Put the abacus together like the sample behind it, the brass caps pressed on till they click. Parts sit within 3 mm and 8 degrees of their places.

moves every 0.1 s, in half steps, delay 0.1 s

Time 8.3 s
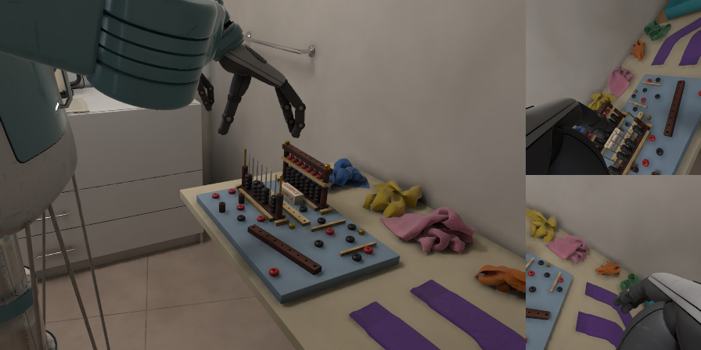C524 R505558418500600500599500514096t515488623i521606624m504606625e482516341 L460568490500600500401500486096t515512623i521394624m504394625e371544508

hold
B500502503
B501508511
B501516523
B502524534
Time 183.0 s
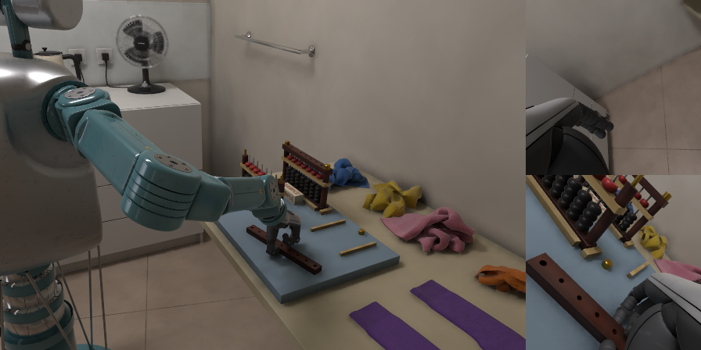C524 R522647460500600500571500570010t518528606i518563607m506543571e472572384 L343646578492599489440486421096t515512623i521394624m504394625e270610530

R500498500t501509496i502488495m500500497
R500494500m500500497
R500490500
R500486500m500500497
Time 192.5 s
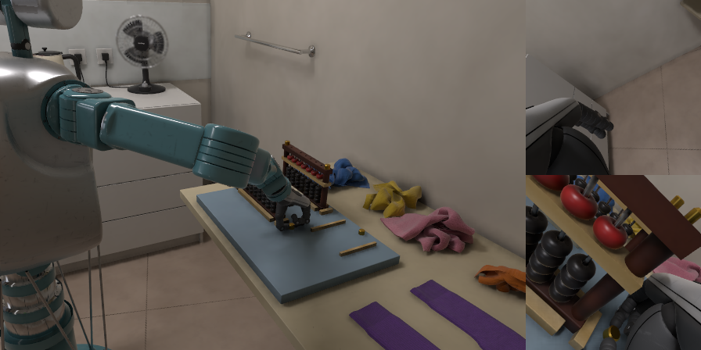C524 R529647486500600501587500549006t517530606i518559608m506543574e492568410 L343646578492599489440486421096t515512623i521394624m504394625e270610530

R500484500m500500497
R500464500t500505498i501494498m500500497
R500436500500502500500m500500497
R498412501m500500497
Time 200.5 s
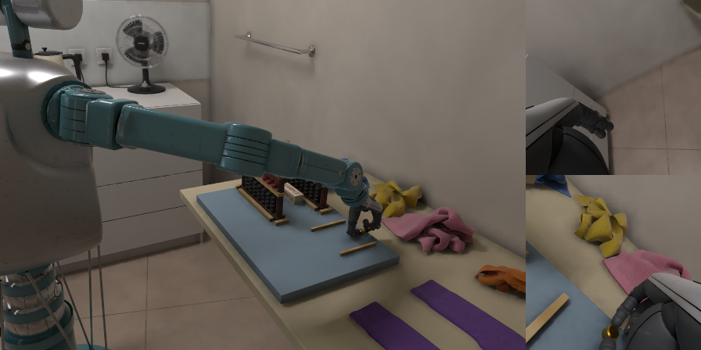C524 R574647482500600500588500548007t518530606i518562608m506544574e498573431 L343646578492599489440486421096t515512623i521394624m504394625e270610530

Rt500502500i501495500
Rt500501500i500499500
Rt500501499i500498499
R498498501t500503498i500497497m500500497
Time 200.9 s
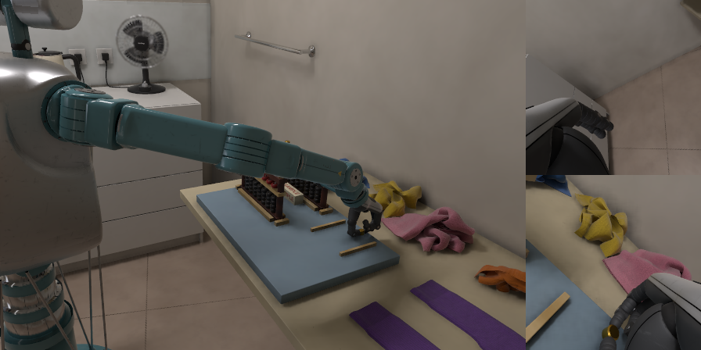C524 R574647482500600500588500548005t518531607i518559608m506544574e498573431 L343646578492599489440486421096t515512623i521394624m504394625e270610530

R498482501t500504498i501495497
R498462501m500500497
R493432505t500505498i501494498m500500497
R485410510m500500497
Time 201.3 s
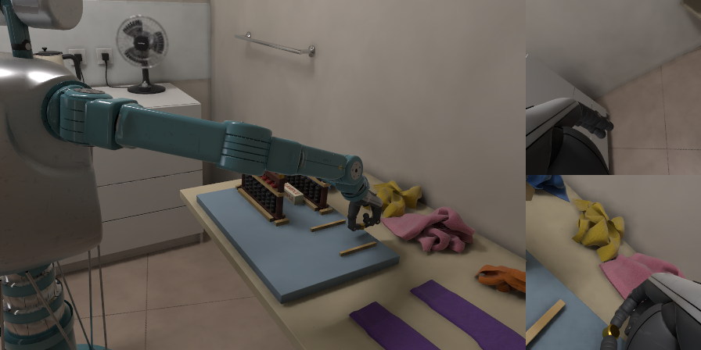C524 R574642483500600500588500548003t518533606i518559608m506544571e498571429 L343646578492599489440486421096t515512623i521394624m504394625e270610530

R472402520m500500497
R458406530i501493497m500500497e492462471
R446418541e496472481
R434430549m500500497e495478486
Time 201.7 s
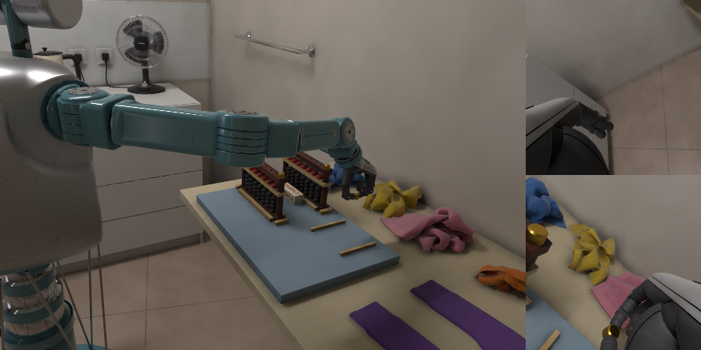C524 R567622488500600500588500548003t518533606i518558608m507544567e497564423 L343646578492599489440486421096t515512623i521394624m504394625e270610530

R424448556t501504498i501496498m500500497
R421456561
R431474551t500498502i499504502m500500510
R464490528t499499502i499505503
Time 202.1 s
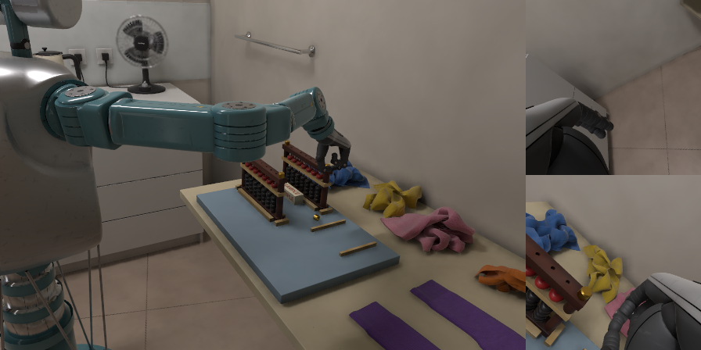C524 R551611499500600500588500548000t518538604i520552605m507544564e497560421 L343646578492599489440486421096t515512623i521394624m504394625e270610530

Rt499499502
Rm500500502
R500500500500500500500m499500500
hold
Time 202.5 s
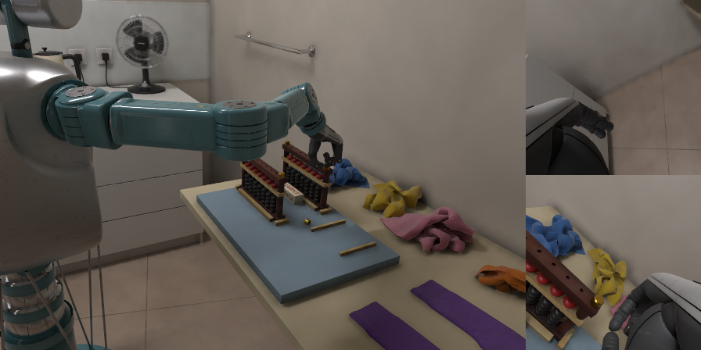C524 R548610501500600500588500548000t517537606i519557608m507543574e497560422 L343646578492599489440486421096t515512623i521394624m504394625e270610530

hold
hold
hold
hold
